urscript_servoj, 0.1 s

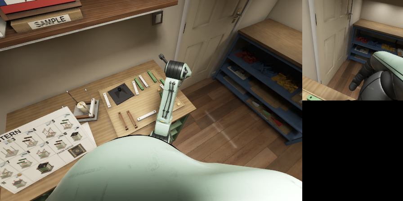R joints 34 23 121 -9 -101 46, 570 -334 223, 41 10 -91, 23 -97 0, 12, tips 19 34 149, 21 78 150, 8 52 90, -14 48 80. Torso joints 664. Base. Camera 97 -23 781, 52 -18 -83, -33 -95 0
servoj([0.6013, 0.3996, 2.1158, -0.1602, -1.7633, 0.7946])
rq_move(229)
set_thumb([0.019, 0.034, 0.149])
set_index([0.021, 0.078, 0.150])
set_middle([0.008, 0.052, 0.090])
set_ring([-0.014, 0.048, 0.080])
set_torso([0.664])
set_base([0.000, 0.000, 0.0000])

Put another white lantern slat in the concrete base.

servoj([0.6015, 0.4037, 2.1166, -0.1598, -1.7680, 0.7926])
rq_move(230)
set_middle([0.008, 0.052, 0.089])
set_ring([-0.014, 0.048, 0.079])
set_torso([0.658])
set_base([0.000, 0.000, 0.0002])
